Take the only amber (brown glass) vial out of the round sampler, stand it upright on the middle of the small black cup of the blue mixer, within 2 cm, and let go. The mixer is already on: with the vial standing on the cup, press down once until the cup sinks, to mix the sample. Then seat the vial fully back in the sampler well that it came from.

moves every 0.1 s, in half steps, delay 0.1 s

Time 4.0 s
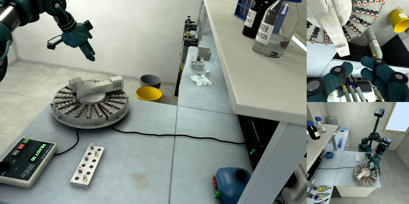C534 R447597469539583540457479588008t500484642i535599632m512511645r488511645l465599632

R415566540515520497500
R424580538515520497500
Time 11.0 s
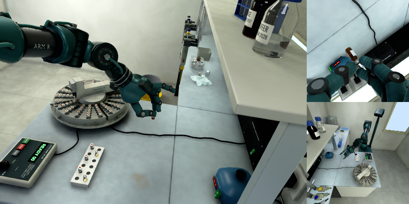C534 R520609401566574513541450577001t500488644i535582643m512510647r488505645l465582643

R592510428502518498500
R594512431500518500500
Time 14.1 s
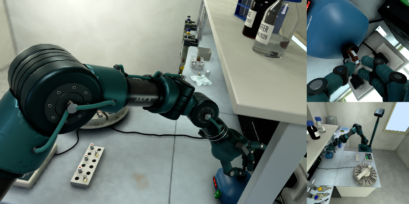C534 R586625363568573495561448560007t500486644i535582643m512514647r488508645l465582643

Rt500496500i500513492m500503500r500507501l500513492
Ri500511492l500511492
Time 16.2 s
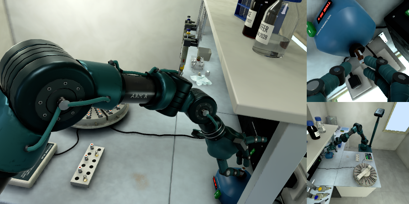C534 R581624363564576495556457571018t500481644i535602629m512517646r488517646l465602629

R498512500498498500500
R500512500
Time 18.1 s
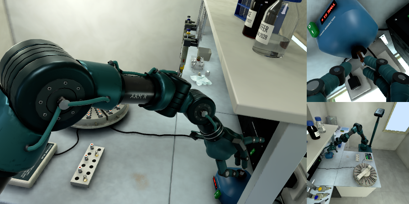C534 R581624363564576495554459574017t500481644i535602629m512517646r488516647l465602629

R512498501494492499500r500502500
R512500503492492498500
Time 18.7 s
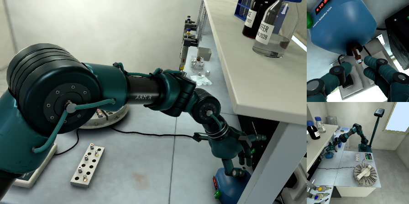C534 R584624363565576495548465580018t500481644i535602629m512517646r488517646l465602629

R508504502496496499500
R506504501498496500500
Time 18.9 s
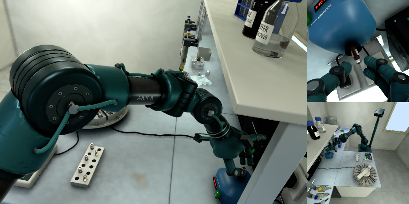C534 R585624364565576495546466582018t500481644i535602629m512517646r488517646l465602629

hold
hold
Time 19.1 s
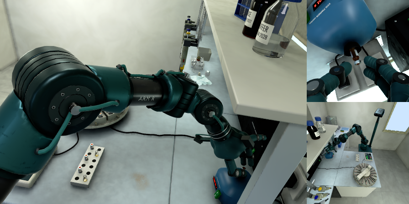C534 R586624364565576495545467583018t500481644i535602629m512517646r488517646l465602629

R500500500
Rt500502500m500497500r500497500
Rt500504500m500496500r500495500
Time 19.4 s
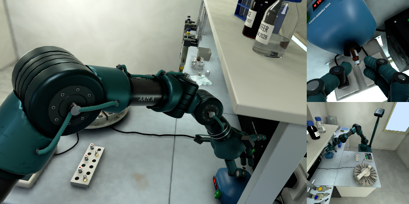C534 R586624364565576495545467583018t500481644i535602629m512517646r488517646l465602629

Rm500496500
Rt500504500m500496500r500495500
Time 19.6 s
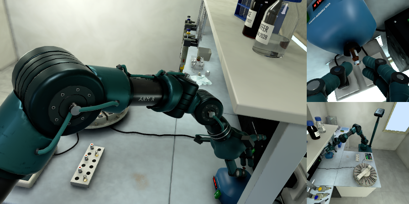C534 R586624364565576495545467583013t500483644i535602629m512515646r488514647l465602629

Rt500504500m500496500r500495500
Rt500504500m500496500r500495500
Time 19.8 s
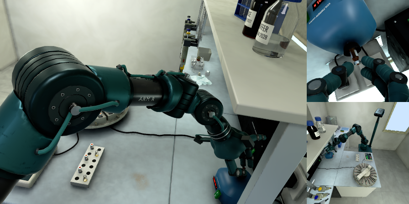C534 R586624364565576495545467583009t500484644i535602629m512512646r488511647l465602629

Rt500504500m500496500r500495500
Rt500499500m500501500r500495500
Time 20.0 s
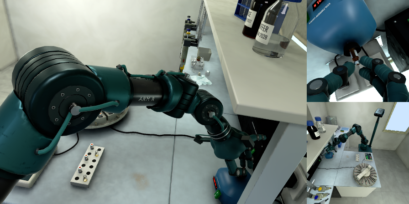C534 R586624364565576495545467583005t500486644i535602629m512511647r488508647l465602629

Rt500501499i500499501m500498499r500499499l500499501
Rt500503498i500496503m500496498r500499498l500496503
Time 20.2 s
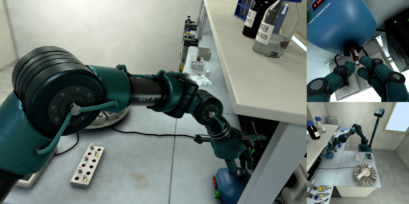C534 R586624364565576495545467583004t500486644i535602629m512511647r488506647l465602629

R500494500i500494505l500494505
R500484500t500504499i500494505m500496499r500499500l500494505
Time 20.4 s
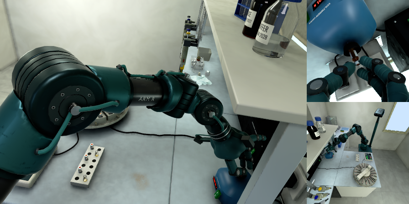C534 R586624364565576495545467583003t500487643i535599632m512510646r488505645l465599632

R500476500i500494504m500496499r500499500l500494504
R500476500i500493505l500493505
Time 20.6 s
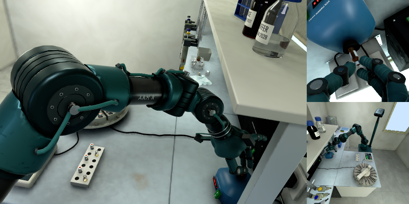C534 R586622364565576495545467583002t500487643i535596634m512511647r488505645l465596634

R500482500i500494504m500495498l500494504
Ri500495503l500495503
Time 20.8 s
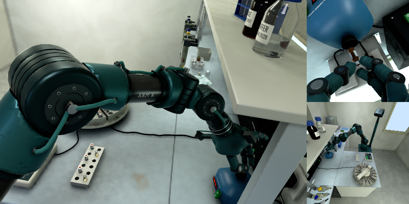C534 R586620364565576495545467583002t500488644i535592637m512511647r488505645l465592637

Ri500495503r500499500l500495503
Ri500495503l500495503
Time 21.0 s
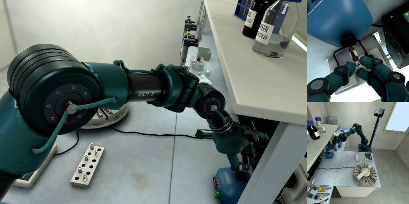C534 R586619364565576495545467583002t500488644i535589638m512510646r488505645l465589638

hold
R498498502i500497502l500497502
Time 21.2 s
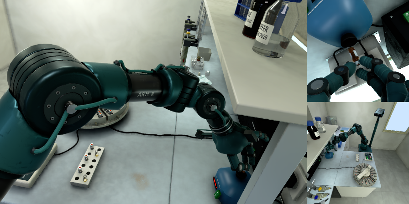C534 R586619364565576495545467583001t500488644i535586640m512510646r488504645l465586640

R484496507500498500500i500497502l500497502
R464490514i500497502l500497502
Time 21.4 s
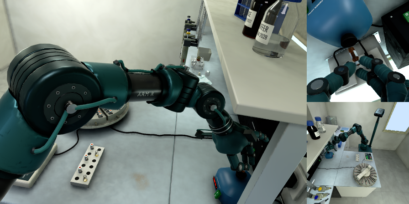C534 R586619364565576495545467583001t500488644i535585641m512510646r488504645l465585641

R437484523500496500500
R417478531500494500500
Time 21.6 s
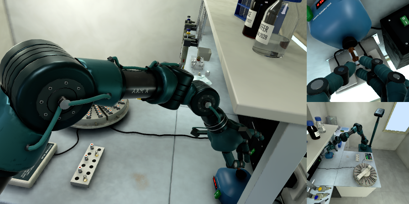C534 R581618366565576496544467584001t500488644i535583642m512510646r488504645l465583642

R403476540500492502500
R397476547500492502500
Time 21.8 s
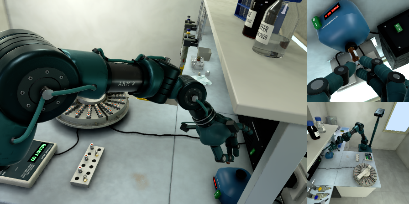C534 R570615370566576498541467585001t500488644i535583643m512510646r488504645l465583643

R396476550500492502500
R396478552500492502500
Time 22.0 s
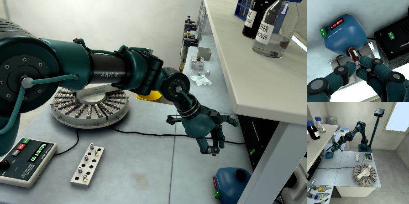C534 R562614374565576499539467586001t500488644i535583643m512510646r488504645l465583643

R397478555500490502500
R400480560500488500500
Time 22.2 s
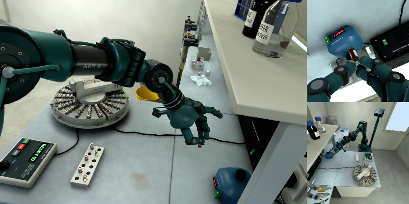C534 R549611381565576502536467587001t500488644i535583643m512510646r488504645l465583643

R402482562500488500500
R403486566500488502500
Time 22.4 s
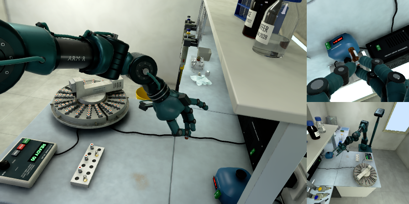C534 R541609385565576504533467589001t500488644i535583643m512510646r488504645l465583643

R405488567500488502500
R406488571502488502500
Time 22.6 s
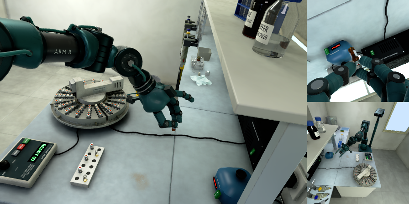C534 R532608392565576507529467590001t500488644i535583643m512510646r488504645l465583643

R408488573502486502500
R411490574500486502500
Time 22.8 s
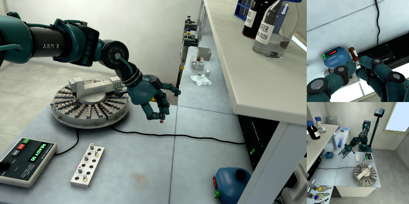C534 R520606401563577511524467591001t500488644i535583643m512510646r488504645l465583643

R411492576500486500500
R409492576500486500500
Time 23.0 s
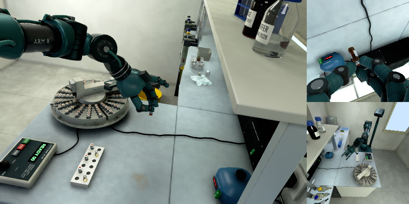C534 R511605408563577513520467592001t500488644i535583643m512510646r488504645l465583643

R409492576500486500500
R411492576500486502500
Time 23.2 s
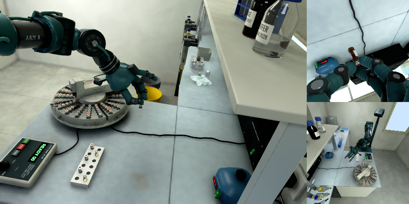C534 R502604416562576517515467593001t500488644i535583643m512510646r488504645l465583643

R411492576500486502500
R411490576502484500500
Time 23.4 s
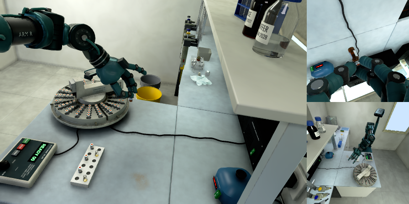C534 R493604424561577519511468594001t500488644i535583643m512510646r488504645l465583643

R409490576502484500500
R411492576500486500500
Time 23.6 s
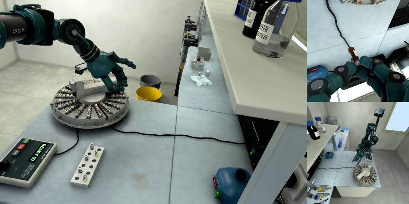C534 R486603429560577522507467594001t500488644i535583643m512510646r488504645l465583643

R411492576500486500500
R411492576500486500500
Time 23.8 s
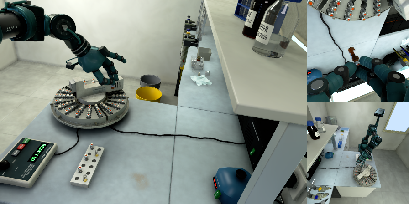C534 R474602439559577526501467595001t500488644i535583643m512510646r488504645l465583643

R411490574500486502500
R409492578500486502500
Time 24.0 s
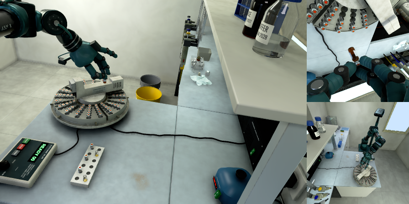C534 R468601445557577528498467595001t500488644i535583643m512510646r488504645l465583643

R411494576500486500500
R411500576500484500500
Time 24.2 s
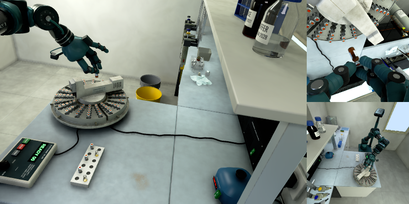C534 R456600454555577531493468594001t500488644i535583643m512510646r488504645l465583643

R416510573502484502500
R423522571501486504500
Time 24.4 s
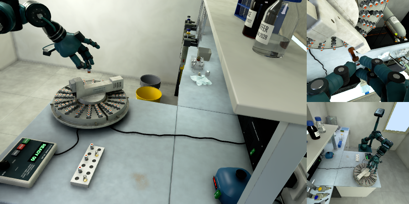C534 R447601462553578534487467594001t500488644i535583643m512510646r488504645l465583643

R432540565499488504500
R441556561499488506500
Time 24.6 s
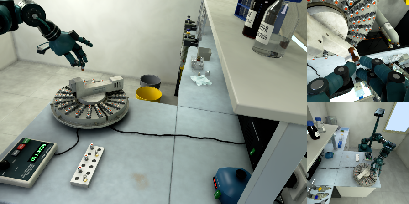C534 R442603467551578536485467593001t500488644i535583643m512510646r488504645l465583643

R451564553499488506500
R459568546498490508500
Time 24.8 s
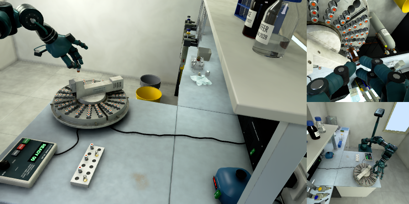C534 R436609473548580537482468593001t500488644i535583643m512510646r488504645l465583643

R467568538499492506500
R477562528499494504500
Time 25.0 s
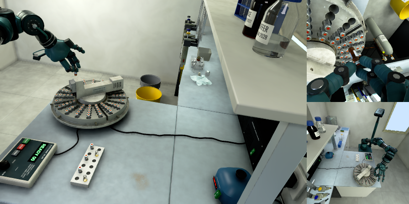C534 R431618478544581538479468592001t500488644i535583643m512510646r488504645l465583643

R486550515
R494538507502498502500
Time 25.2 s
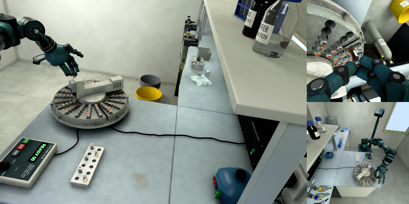C534 R430622479543582538478468592001t500488644i535583643m512510646r488504645l465583643

R498520502
hold
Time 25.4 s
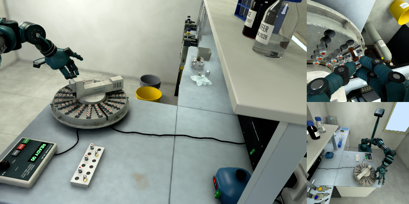C534 R429626480543582539478468592001t500488644i535583643m512510646r488504645l465583643

R500500500
hold
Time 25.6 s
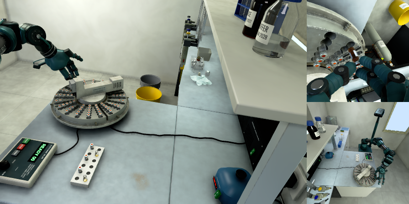C534 R429626480543582539478467592001t500488644i535583643m512510646r488504645l465583643

hold
hold
R500502500500502500500
